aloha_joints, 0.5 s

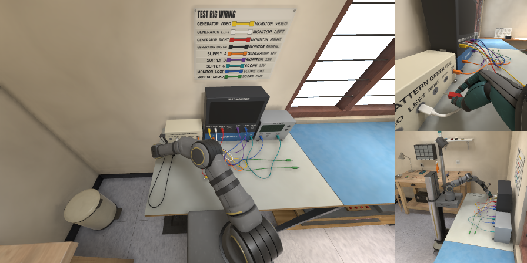R joints -23 63 30 74 93 -81 9, 566 223 61, 70 -1 -71, -1 -100 0, 1, tips 14 29 104, 16 48 105, 5 38 53. Torso joints 563. Base. Head -3 45. Camera 21 155 718, 71 -4 -71, -5 -100 0
[-0.400, 1.104, 0.521, 1.287, 1.627, -1.418, 0.160, 0.02, 0.014, 0.029, 0.104, 0.016, 0.048, 0.105, 0.005, 0.038, 0.053, 0.563, 0.000, 0.000, 0.000, -0.053, 0.784]

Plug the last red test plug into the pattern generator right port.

[-0.411, 1.181, 0.505, 1.158, 1.626, -1.414, 0.117, 0.01, 0.015, 0.036, 0.102, 0.014, 0.042, 0.103, 0.005, 0.038, 0.053, 0.563, 0.000, 0.000, 0.000, -0.055, 0.784]
